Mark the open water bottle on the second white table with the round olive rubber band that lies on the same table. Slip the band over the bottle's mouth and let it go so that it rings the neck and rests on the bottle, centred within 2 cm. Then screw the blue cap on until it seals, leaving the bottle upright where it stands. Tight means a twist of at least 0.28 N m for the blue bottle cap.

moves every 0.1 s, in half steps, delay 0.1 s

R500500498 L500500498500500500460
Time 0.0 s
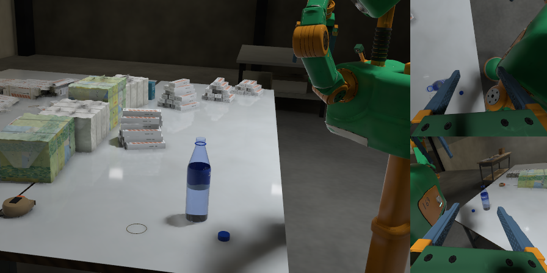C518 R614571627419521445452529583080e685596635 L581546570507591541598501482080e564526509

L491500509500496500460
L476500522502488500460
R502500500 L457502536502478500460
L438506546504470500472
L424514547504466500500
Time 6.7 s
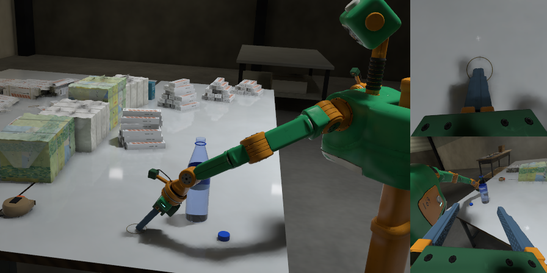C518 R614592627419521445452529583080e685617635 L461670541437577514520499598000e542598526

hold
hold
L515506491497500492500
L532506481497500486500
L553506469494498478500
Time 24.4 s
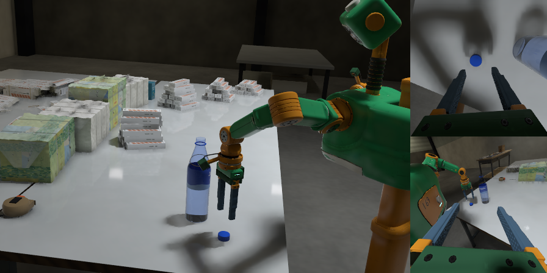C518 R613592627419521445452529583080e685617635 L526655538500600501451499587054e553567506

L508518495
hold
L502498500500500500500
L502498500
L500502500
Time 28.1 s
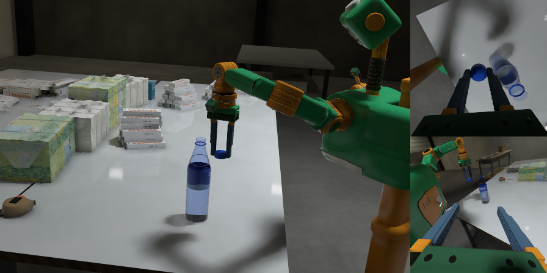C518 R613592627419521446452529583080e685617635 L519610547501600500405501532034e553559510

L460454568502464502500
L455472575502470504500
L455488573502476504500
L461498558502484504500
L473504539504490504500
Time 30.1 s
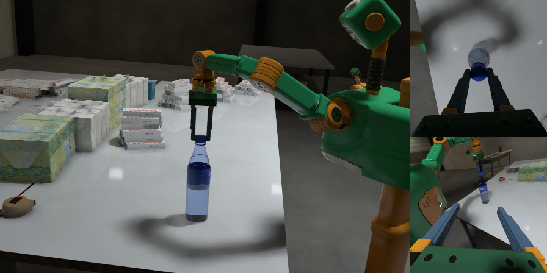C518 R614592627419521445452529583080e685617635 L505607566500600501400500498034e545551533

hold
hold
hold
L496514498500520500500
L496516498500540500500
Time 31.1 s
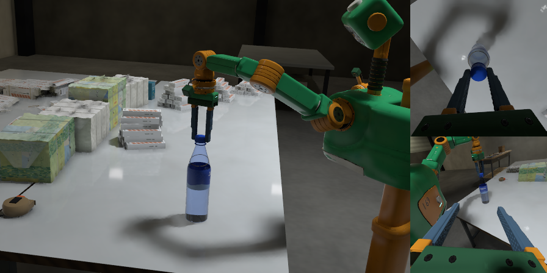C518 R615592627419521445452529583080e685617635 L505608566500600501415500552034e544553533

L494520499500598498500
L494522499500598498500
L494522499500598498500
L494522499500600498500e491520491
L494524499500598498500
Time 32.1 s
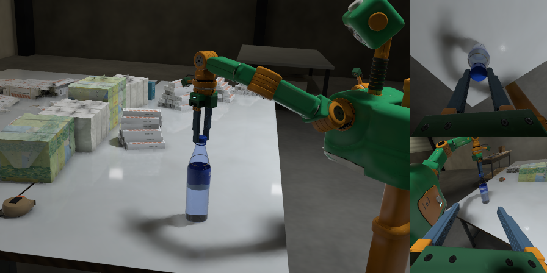C518 R615592627419521445452529583080e685617635 L505608566499600501574500568034e542557531

L492526499500598496500
L490528499500598496500
L492528501500598498500
L492528501500598498500e493518495
L490506501500492498500e500498502
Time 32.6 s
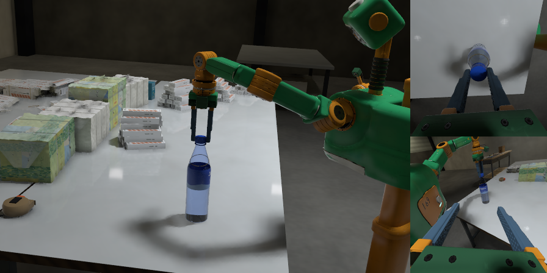C518 R615591627419521445452529583080e685617635 L505608566499600502598501481034e541558531

hold
hold
hold
hold
hold
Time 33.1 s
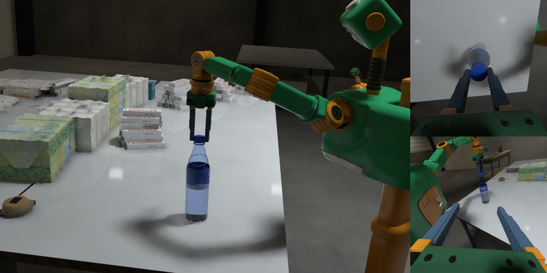C518 R614592627419521445452529583080e685617635 L504608566500600501599500485034e541557532

L498512496500514500500
L500516496500532500500
L500520496500550500500
L496524496500564498500
L494528497498576498500
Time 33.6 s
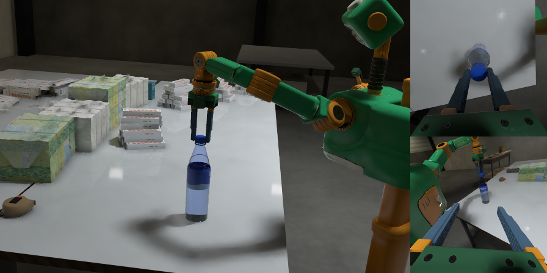C518 R615592627419521445452529583080e685617635 L505608566499600502593502463034e542558530

L494530497498584498500
L492532497500588496500
L492504499500478500500
L490506499500492500500
L494506501
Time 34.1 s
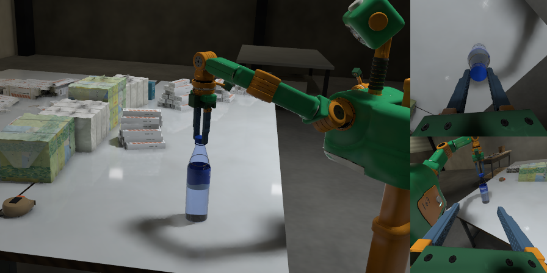C518 R614592627419521445452529583080e685617635 L504608566499600502568502427034e541558531

hold
hold
hold
hold
L500512498500508498500
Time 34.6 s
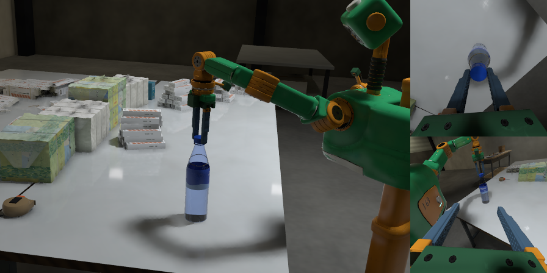C518 R614592627419521445452529583080e685617635 L504608566499600502558502419034e541558531

L504518498498518498500
L502522498498528498500
L496526498498536496500
L494504499500496500500
hold
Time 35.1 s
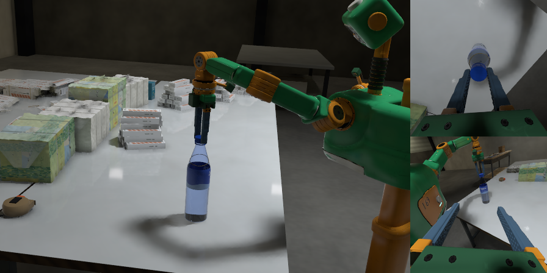C518 R615592627419521445452529583080e685617634 L505608566499600502542503409034e541558531

L496504498500494500500
hold
hold
hold
L502508496500504498500
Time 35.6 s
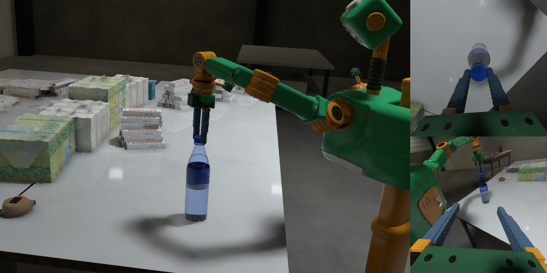C518 R614592627419521445452529583080e685617635 L504608566498600502550502413034e542558531

L504512496498508496500
L502516496498512496500
L500518496498516496500
L500522496498518496500
L497522494498518496500
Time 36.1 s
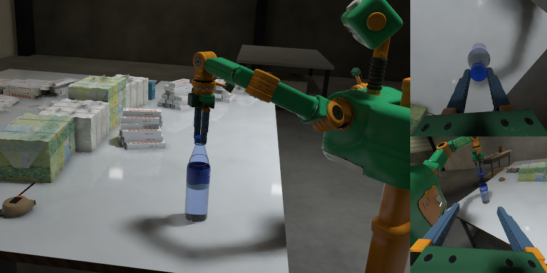C518 R614592627419521445452529583080e685617635 L504608566499600502543502410034e541558531

L494504497500498500500
hold
hold
hold
hold
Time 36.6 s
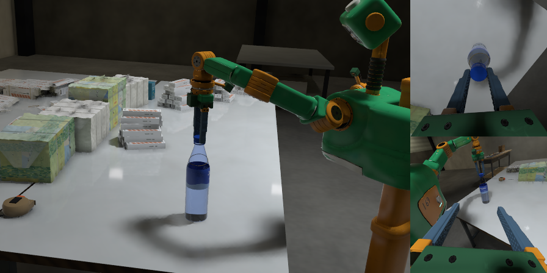C518 R614592627419521445452529583080e685617635 L504608566499600502541502409034e541558531

L501508494498502500500
L501512492498504498500
L499516492498508498500
L497518492496510498500
L495520492496514496500
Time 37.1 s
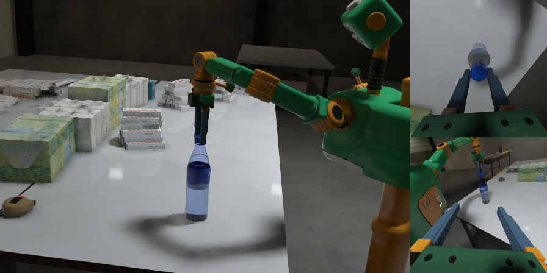C518 R614592628419521445452529583080e685617635 L504608566499600502539503408034e541558530

L495522492498518496500
L493522493498524498500
L493524493498532498500
L491524495498536498500
L491524495498538498500
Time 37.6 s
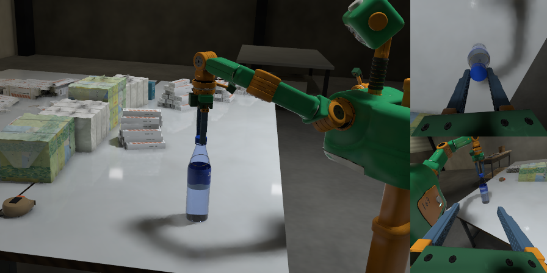C518 R615592627419521445452529583080e684617635 L505608566499600502520502402034e541558531

L490524497498538498500
L492506501500488498500
hold
L494506501500492500500
hold
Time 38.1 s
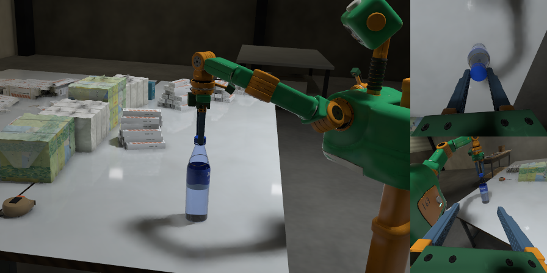C518 R614592627419521445452529583080e685617635 L504608566500600502512502401034e541558531

L500506498
hold
hold
L502506498
L504506496498500500515
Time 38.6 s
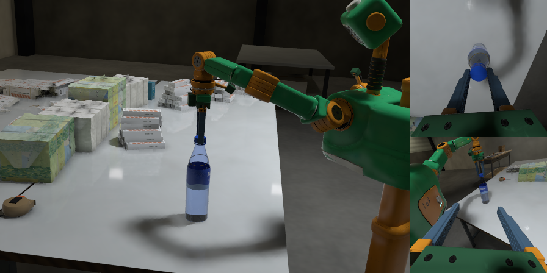C518 R614592627419521445452529583080e685617635 L504608566500600502512502401034e541558531

L504504496
hold
hold
L504498498500496500500
L504500500500474500500
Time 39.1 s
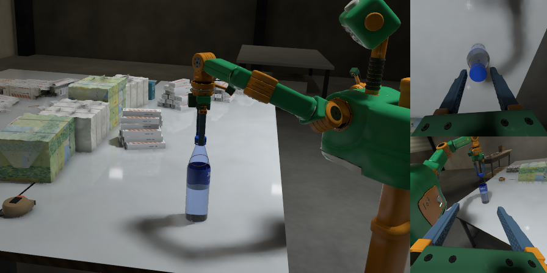C518 R613592627419521445452529583080e685617635 L504609566500600501512501401049e542558530

L504500500500450500500
L502500498500428500500
L502500498500412500500
L504498500500408502500
L504498498500410502500
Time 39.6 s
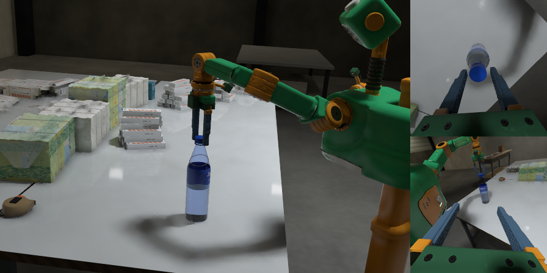C518 R613592627419521445452529583080e685617635 L505609565500600501561501421049e542557530

L502500498500424500500
L502500500500442500500
L502500500500468500500
hold
hold
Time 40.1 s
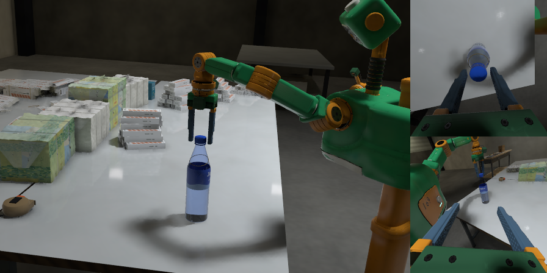C518 R613592627419521445452529583080e685617634 L505609565500600501596500470049e543555531

hold
hold
L504496500
L504494502500500500460
L504496502500500500460
L504500500500500500466
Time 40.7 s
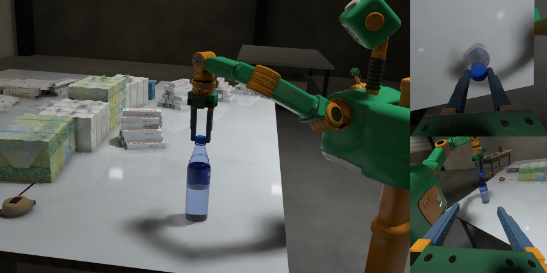C518 R613592627419521445452529583080e685617634 L505608566500600501596500470034e543555531

hold
hold
L500506500500502500500
L500510500500504500500
L498514500500506500500
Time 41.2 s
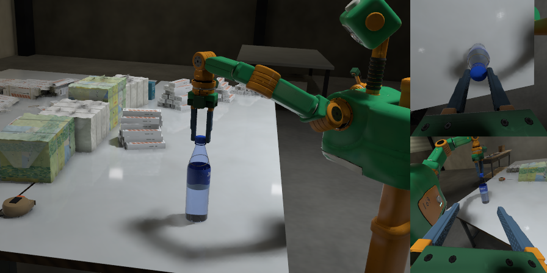C518 R614592627419521445452529583080e685617634 L505608566500600501595500470034e543555531

L496518498500510500500
L494520499500514498500
L494522499500518498500
L494522497500524500500e493516493
L494524497500530500500
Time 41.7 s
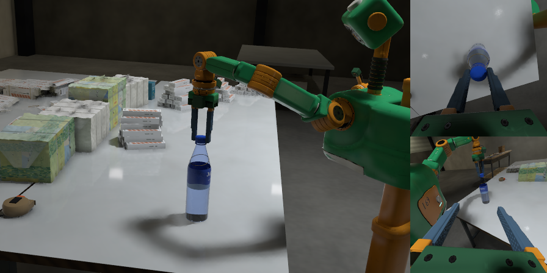C518 R615592627419521445452529583080e685617634 L505608566500600501591501458034e542555532

L491524495500534498500
L491524495500538498500
L492524497500538500500
L490524499500538498500
L490524499498536498500
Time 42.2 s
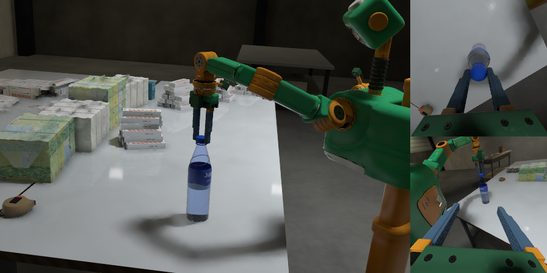C518 R615592627419521445452529583080e684617635 L505608566499600502573502432034e542557531

L492524499498532498500
L492522499500522498500
hold
hold
hold
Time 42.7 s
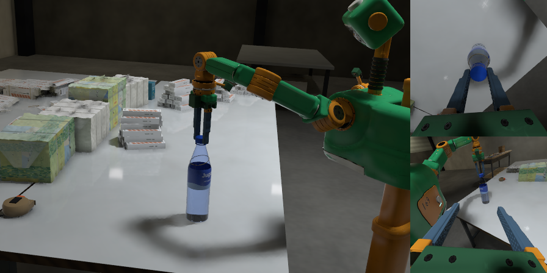C518 R615592627419521445452529583080e684617635 L505608566500600502559502419034e542557531

L488530497500540498500
L484536497500572498500
L486534497498554500500
hold
hold
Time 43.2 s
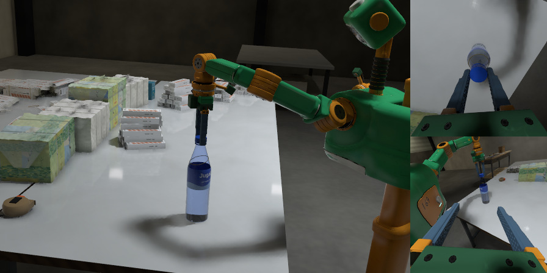C518 R615591627419521445452529583080e684617635 L505609566499600502528502404034e541558532

hold
L494522499
L498516500
L500508500
L504502500500502498527
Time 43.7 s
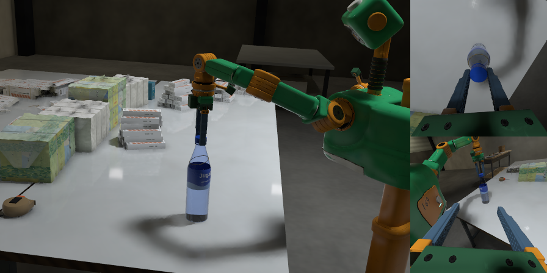C518 R614592627419521445452529583080e684617635 L505609566499600501528502404034e541558531

L504500500
hold
hold
L506494497500498502500
L506482497500494500500
